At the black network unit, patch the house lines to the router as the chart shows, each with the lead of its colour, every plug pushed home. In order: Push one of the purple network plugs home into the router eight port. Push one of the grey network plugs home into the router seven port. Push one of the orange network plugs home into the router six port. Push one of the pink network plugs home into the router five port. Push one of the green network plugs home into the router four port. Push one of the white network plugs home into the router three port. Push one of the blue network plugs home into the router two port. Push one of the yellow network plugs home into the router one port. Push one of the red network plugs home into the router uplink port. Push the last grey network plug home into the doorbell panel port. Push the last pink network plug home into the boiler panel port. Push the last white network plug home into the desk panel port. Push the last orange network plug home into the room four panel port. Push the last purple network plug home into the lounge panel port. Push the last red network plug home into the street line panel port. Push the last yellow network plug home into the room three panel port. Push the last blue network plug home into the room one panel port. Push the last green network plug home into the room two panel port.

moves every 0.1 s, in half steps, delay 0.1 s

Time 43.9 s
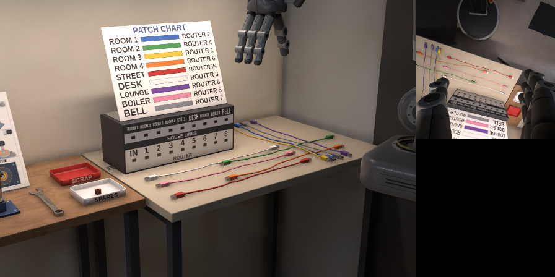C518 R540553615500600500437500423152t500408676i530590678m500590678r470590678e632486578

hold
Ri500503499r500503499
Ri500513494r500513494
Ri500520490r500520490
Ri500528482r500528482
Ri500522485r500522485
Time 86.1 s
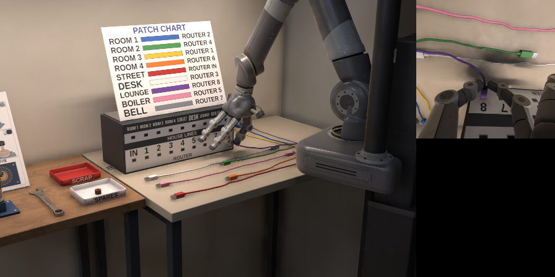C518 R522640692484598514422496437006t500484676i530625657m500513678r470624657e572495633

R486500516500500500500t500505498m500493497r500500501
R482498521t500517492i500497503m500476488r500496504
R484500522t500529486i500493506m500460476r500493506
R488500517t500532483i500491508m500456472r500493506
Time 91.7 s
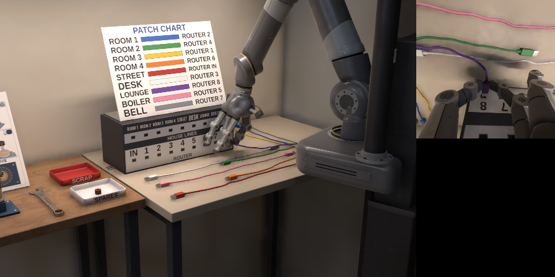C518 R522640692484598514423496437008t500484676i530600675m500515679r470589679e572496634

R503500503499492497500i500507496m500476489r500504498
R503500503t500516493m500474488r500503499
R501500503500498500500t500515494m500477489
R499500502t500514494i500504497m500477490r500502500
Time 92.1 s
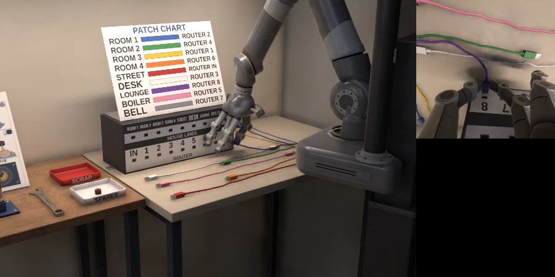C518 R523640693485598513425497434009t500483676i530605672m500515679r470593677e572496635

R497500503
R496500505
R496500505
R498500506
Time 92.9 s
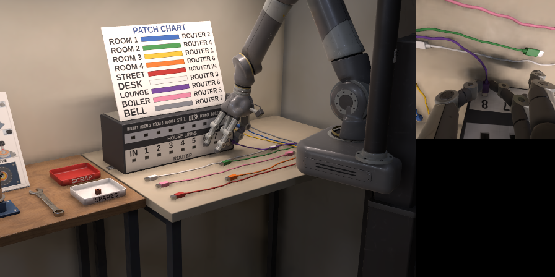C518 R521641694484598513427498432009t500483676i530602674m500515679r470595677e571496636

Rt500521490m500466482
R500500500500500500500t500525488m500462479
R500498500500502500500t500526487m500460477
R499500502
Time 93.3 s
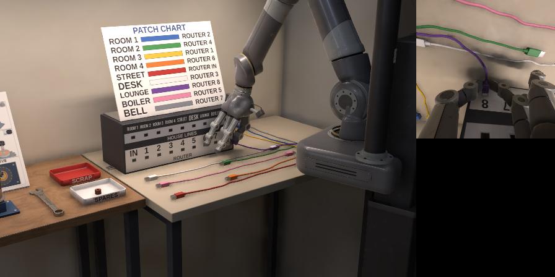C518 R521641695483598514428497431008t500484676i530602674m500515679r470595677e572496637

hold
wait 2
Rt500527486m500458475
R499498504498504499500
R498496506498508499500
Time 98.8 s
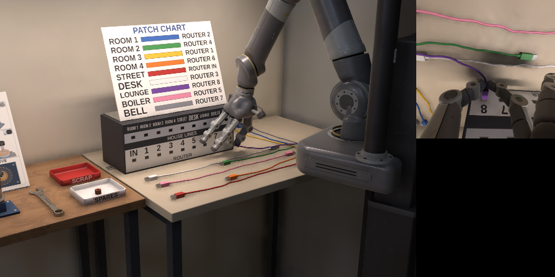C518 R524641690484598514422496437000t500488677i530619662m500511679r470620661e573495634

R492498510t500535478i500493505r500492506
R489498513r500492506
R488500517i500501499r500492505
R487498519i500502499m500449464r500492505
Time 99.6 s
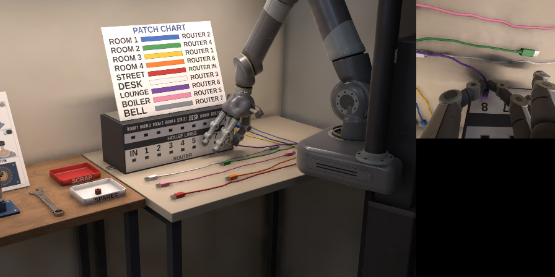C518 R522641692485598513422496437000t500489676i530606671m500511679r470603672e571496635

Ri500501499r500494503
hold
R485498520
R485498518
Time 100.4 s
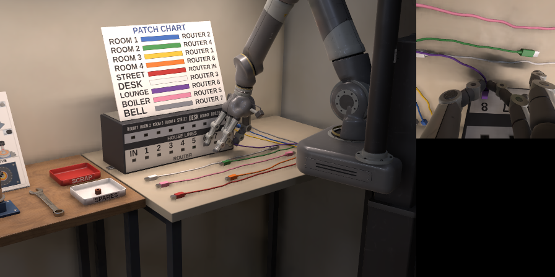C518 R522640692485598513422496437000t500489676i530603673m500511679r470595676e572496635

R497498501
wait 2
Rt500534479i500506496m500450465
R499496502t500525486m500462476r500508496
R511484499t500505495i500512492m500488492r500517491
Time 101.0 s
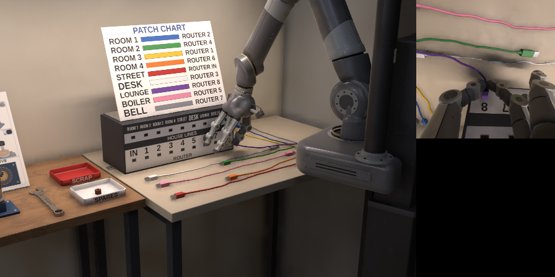C518 R523640692484598514422496437000t500489676i530603673m500511679r470595676e572496635

R528472499501498498500t500490499i500519486m500507499r500528482
R556466510499498497500t500488499m500511499
R580466527499498497500t500486501i500510492m500513501r500514488
R586480544497498497500t500492501i500505496m500508501
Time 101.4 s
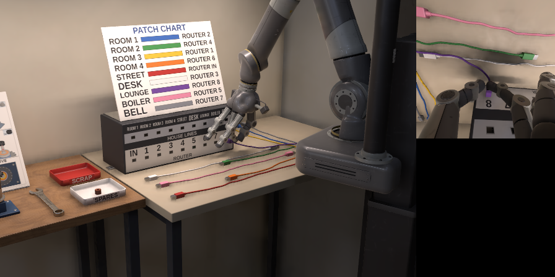C518 R529636693485598514423497436007t500484675i530618663m500514677r470619662e578493631

R587492555497498497500t500497501i500504496m500502501
R583494566497498497500r500505496
R576496576497498495500r500505496
R556498591497498495500i500505496
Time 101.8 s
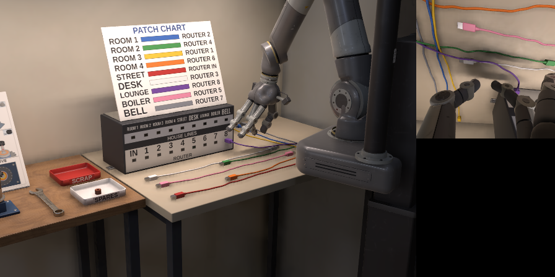C518 R548632704486598511424497435022t500476676i530621660m500522678r470620661e585492634

R536498599499498496500
R515496604499498496500i500504496e477532562
R498496607499498496500i500501499
R482496608499496496500
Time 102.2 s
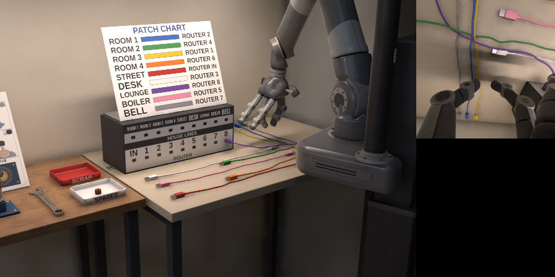C518 R557631725489599509425498434022t500476676i530625657m500521678r470625657e584498647

R477496606
R469496604501498498500
R463496602499498497500
R460500600499498497500
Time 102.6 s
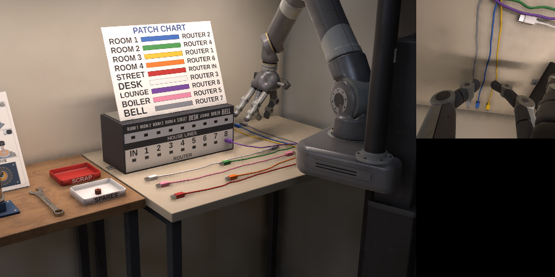C518 R553631749491599507427499432022t500476676i530625657m500521678r470625657e578509663

R460504600501498496500
R463508595
R464512587501498498500
R471520573
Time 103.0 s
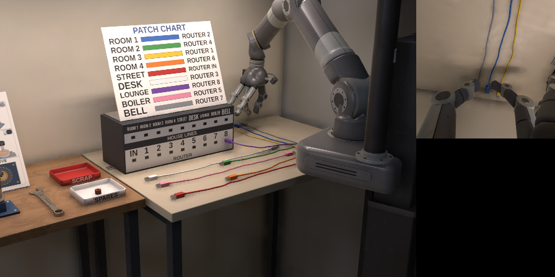C518 R544632771494600506428500431022t500476676i530625657m500521678r470625657e572526678

R478526558502498501500
R486526535
R494524519
R497514508
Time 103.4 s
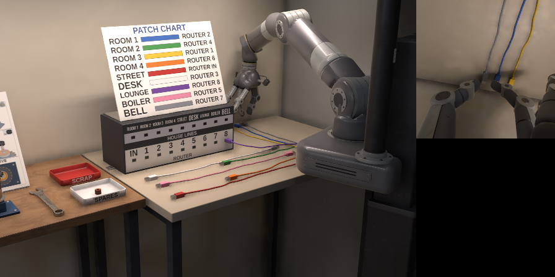C518 R539637783495600505429499430022t500476676i530625657m500521678r470625657e570543688

R499506504
hold
hold
R503512492502498501500t500502500m500498500
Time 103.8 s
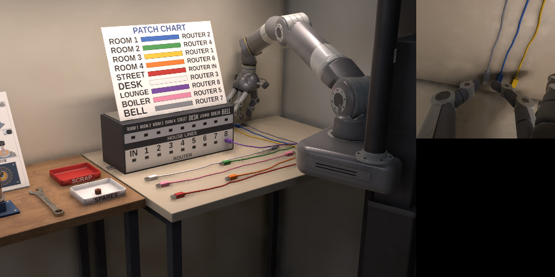C518 R539639784494600505429500430022t500476676i530625657m500521678r470625657e570545689

R505526485
R504534489500498500500
R501534496
R503526499
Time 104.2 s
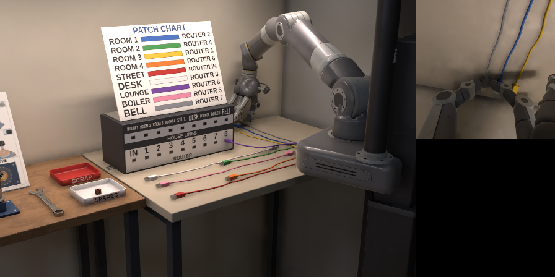C518 R540645782494600506430500429018t500478676i530625657m500520678r470625657e570544688

R503514499t500502499m500498499
R499508497t500501500m500500501
R496508499m500501501
Rm500501501
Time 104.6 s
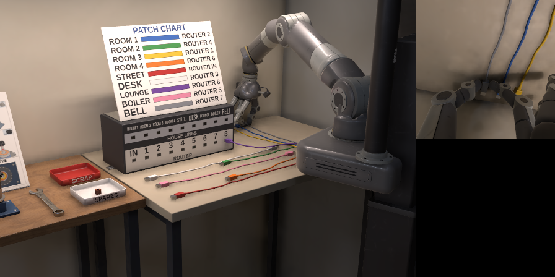C518 R540647782494600506430500429016t500479676i530625657m500518678r470625657e570545689

hold
Rt500505500m500495500
hold
Rm500494500
Rt500502499m500496498
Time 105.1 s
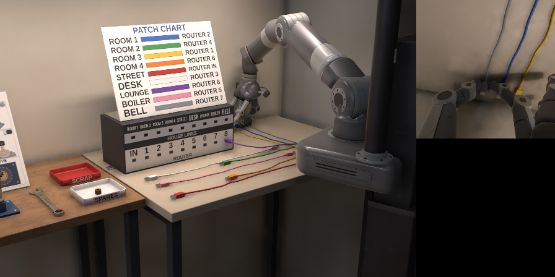C518 R540647782495600506430501429013t500480676i530625657m500516679r470625657e569545689

Rt500507497i500496504m500490495r500497502
Rt500511495i500493506m500484492r500493506
R498500499t500512495i500493506m500483493r500493506e492502497
R499488497i500492506r500492506e494494494
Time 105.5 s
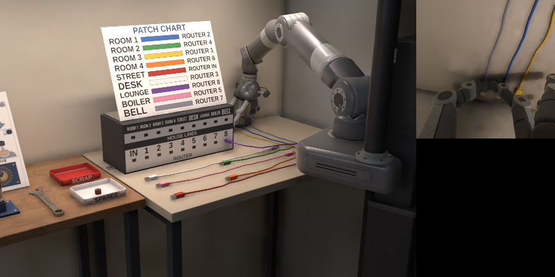C518 R540647782495600506430501429010t500480676i530622659m500514677r470622659e569545689

R498474499i500492506r500492506e500488494
R500462500i500492506r500492506e504484495
R500470500i500492505r500492505
Ri500492505r500492505
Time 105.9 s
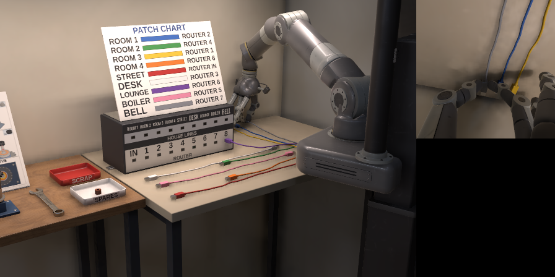C518 R540643782494600506430500429010t500481675i530613666m500514677r470613666e569543687

R500498500i500492505r500492505
Ri500492505r500492505
hold
R500488500t500518493i500497501m500475488r500497501
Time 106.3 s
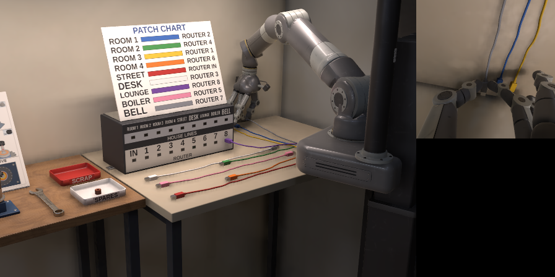C518 R540641782494600506430500429010t500481675i530604672m500514677r470603672e569542687

R501468498t500525488m500465480
R504442493i500499500m500464480r500499500
R511420485t500525488i500496502m500464479r500496502
R518406479501502498500i500495502r500495502
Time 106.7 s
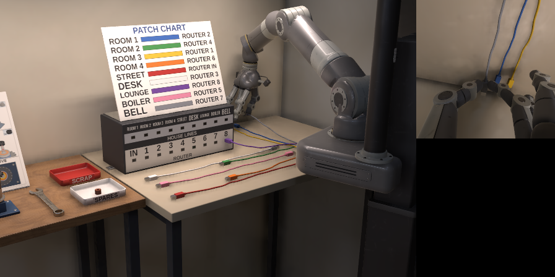C518 R540634782494600506430500429008t500482675i530600674m500514677r470600674e570539686

R521400469
R526406456
R531416441
R532430424498502499500
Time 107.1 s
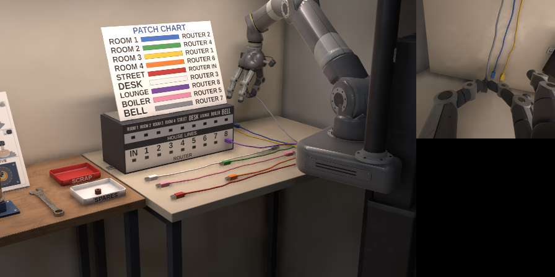C518 R545613775495600507429501429008t500482675i530595676m500513677r470595676e573523676

R530446411
R529462402
R531474396499502497500
R530484394
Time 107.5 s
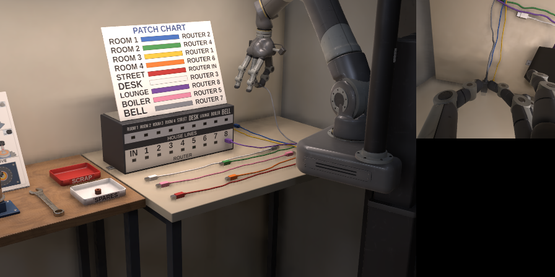C518 R551601756495600507429501430008t500482675i530595676m500513677r470595676e579505659

R526492393
R522498391
R516504389498502499500
R507510391
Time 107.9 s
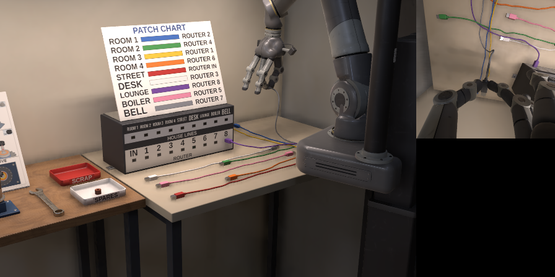C518 R557598733495600508428502431008t500482675i530595676m500513677r470595676e586493639

R495518391
R482526397
R468534402498502499500
R454544411
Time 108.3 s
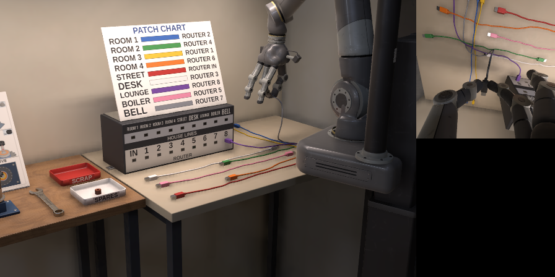C518 R556602709495600508427502431008t500482675i530595676m500513677r470595676e593488622

R444550422
R437556430
R435560436500500500500
R434564444500502500500
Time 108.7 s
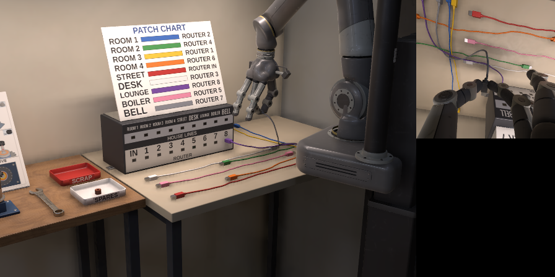C518 R544613691496600508427502432008t500482675i530595676m500513677r470595676e592487619

R432568452
R428570463
R428570476500500500500
R430560493
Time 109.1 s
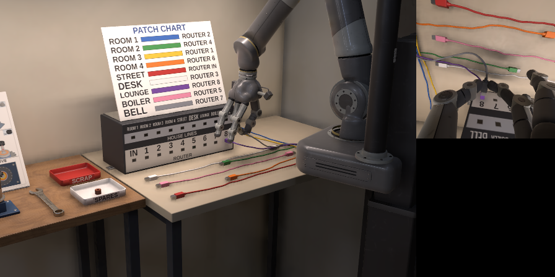C518 R529628680497600508426503433008t500482675i530595676m500513677r470595676e582490625

R440544514e439530530
R454526524
R468510525
R482502523
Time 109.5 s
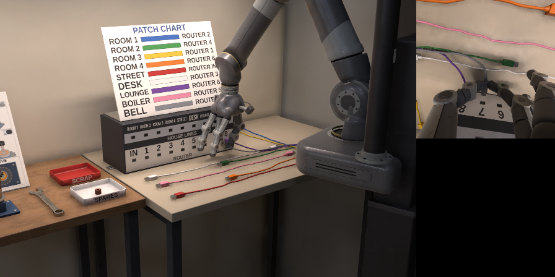C518 R515639681497600508426503433008t500482675i530595676m500513677r470595676e568497633

R490500516
R495500509
hold
hold
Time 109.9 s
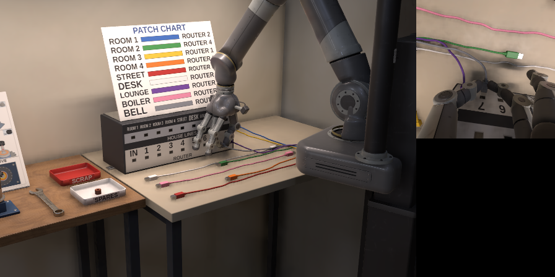C518 R513639685497600508426503433008t500482675i530595676m500513677r470595676e566498635

hold
hold
hold
R496498505498500499500
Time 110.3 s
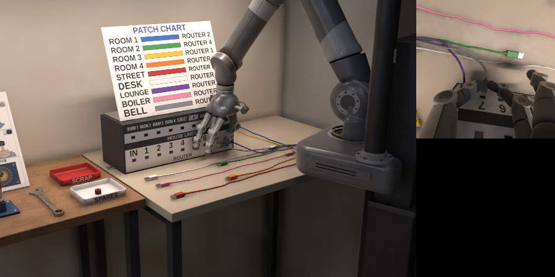C518 R512639685497600508426503433008t500482675i530595676m500513677r470595676e566498635

R495498509496500499500
R496500507
R496500505
R497500503
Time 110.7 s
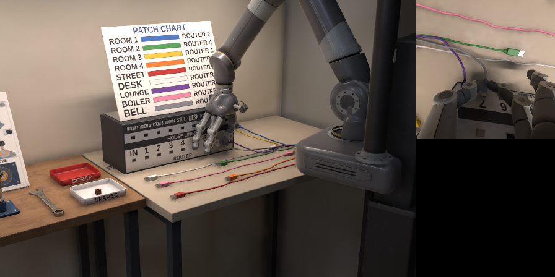C518 R512639687497600506426502433008t500482675i530595676m500513677r470595676e565499636

R496500505
R496500507502498501500
R496502507504496501500
R496502507505496504500
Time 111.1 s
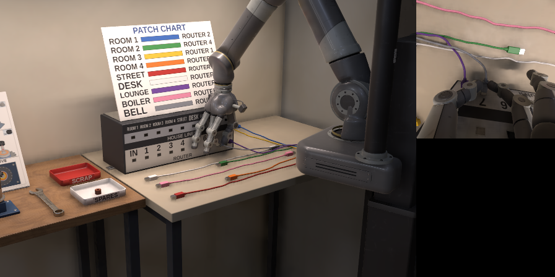C518 R511639687497600507426502432008t500482675i530595676m500513677r470595676e565499637

R496500507503496503500
R496500507
hold
R496500505
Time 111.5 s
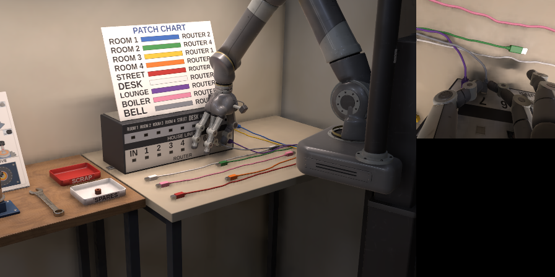C518 R511639688496600509428503431008t500482675i530595676m500514677r470595676e565499637

hold
R500500500500500500500
hold
hold
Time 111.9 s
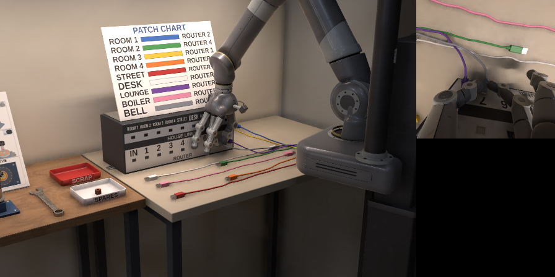C518 R511639688496600509428503431008t500482675i530595676m500513677r470595676e565499637

hold
R497502503502500501500t500519491m500472486
R497500503503500503500t500507497m500490496
R497500503505500504500t500499500m500501500
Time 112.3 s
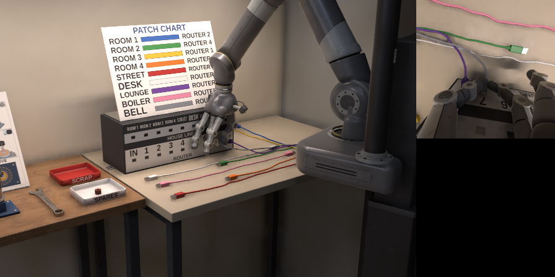C518 R511639688495599509428503431008t500482675i530595676m500514677r470595676e565499637

R499500502505500504500t500498500m500502500
R504502493504504508500t500497500m500502500
R513506481502510513500
R517506476501510515500m500501500
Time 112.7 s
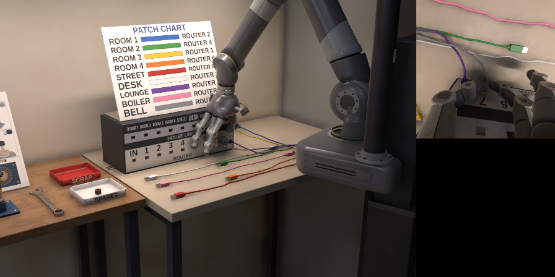C518 R511639687491599512426502433014t500479676i530595676m500516678r470595676e567498635

R516504478502510513500i500530481m500497500r500530481
R511504487t500499500m500496500
hold
Rm500496500
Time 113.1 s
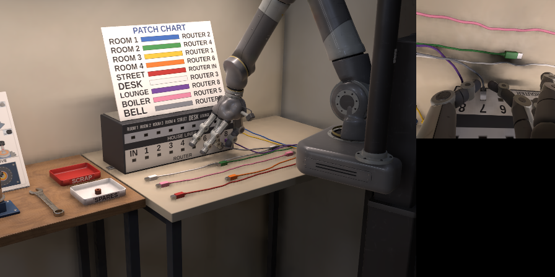C518 R514640683484598514422497437013t500478675i530620661m500514678r470620661e571496633

R499500502m500496500
Rm500496500
R499500502m500496500
Rt500502500m500497499
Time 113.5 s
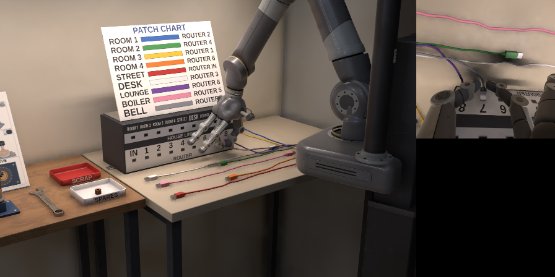C518 R514640684484598514422497437009t500477676i530624657m500510678r470624657e571496633

R499500502t500512496i500497502m500484492r500498502
Rt500504500i500500499m500498500r500500499
Rt500503501i500501499m500499502
Rt500504499i500501500m500494498r500500499
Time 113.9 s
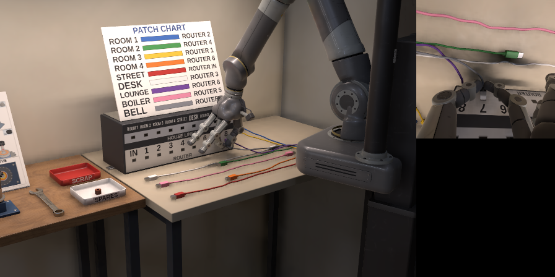C518 R514640684484598514422497437002t500481675i530623658m500506677r470623659e571496633

Rt500513495i500495504m500482491r500498502
Rt500516493i500493506m500478488r500495504
R497500501t500516493i500489509m500478488r500493505
Ri500493505r500492506
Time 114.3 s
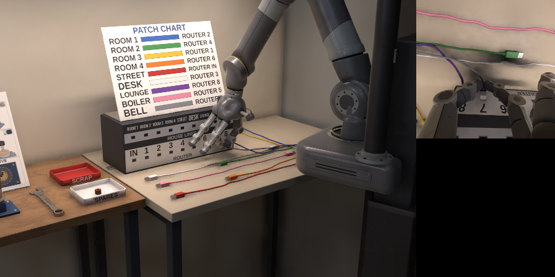C518 R514640684484598514422497437000t500482675i530616665m500505677r470617664e571496633

R499498504t500517493i500495504m500476487r500492505
Rt500521491i500497502m500471483r500492505
Rt500524489m500467479
R497500501t500527487m500462475r500494504
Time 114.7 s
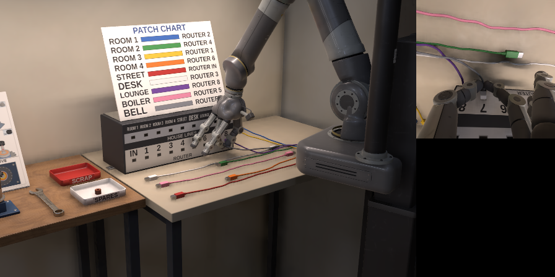C518 R514640684484598514422497437000t500482675i530608670m500505677r470607671e571496633

R495500503t500531483i500499501m500457468r500494503
R490500503t500532482i500498501m500455466
R485498506i500498501r500498501
R484498511i500499500r500497501
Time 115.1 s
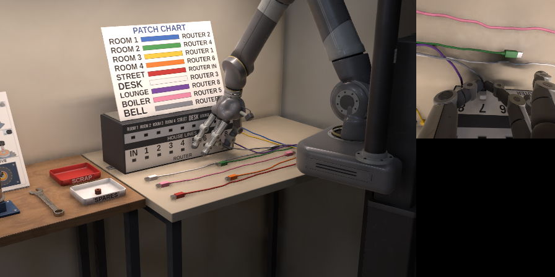C518 R513640684485598514422497437000t500483675i530606672m500505677r470600674e570496633

R483498518i500504498r500496502
R484500522r500497501
R483498524r500497501
R480498527r500497501
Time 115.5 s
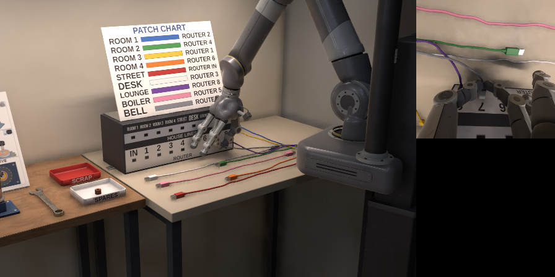C518 R512640685485598513422497437000t500483675i530606671m500505677r470597675e569497634

R482498523i500499501
R490498511i500498501
R497500503
R501500498
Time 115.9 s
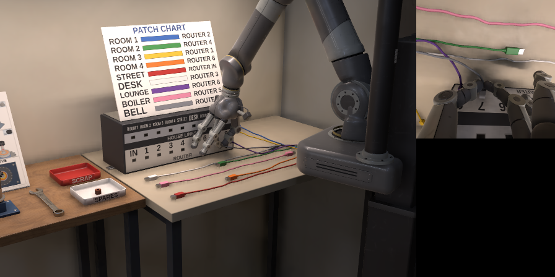C518 R512640685485598513422497437000t500483675i530606672m500505677r470595676e569497634

R501500496i500498501
R501500498i500497502
hold
hold
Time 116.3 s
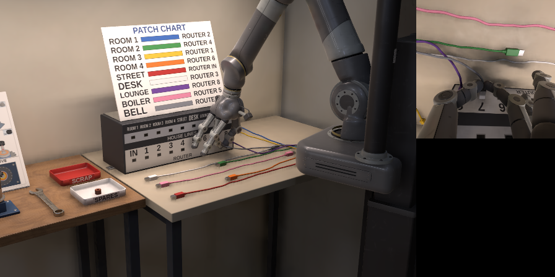C518 R512640684484598514422497437000t500483675i530604673m500505677r470595676e570496633

Rt500529484i500500499m500459470r500502499
R501496498t500517492i500508494m500477485r500513493
R504488489500492500500t500501499i500516489m500504498r500521488
R510478478498480499500t500494501i500516489m500516501r500519488
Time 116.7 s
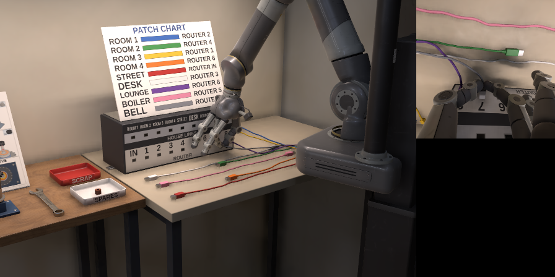C518 R512640684484598514423497436000t500482675i530606671m500505677r470601673e570496633

R514474458497464497500t500494501i500515488m500518501r500516489
R515476448499450496500t500493501i500510492m500515503r500512491
R514484441497442495500t500497500m500506501
R511490436497438495500t500499500r500505496
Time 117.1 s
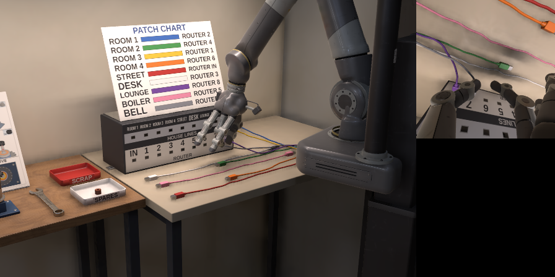C518 R515635674483598508446498416021t500477676i530624658m500521678r470622659e578493630

R510494434497438495500
R509496429497438495500
R509498431499438496500
R509500429502438494500
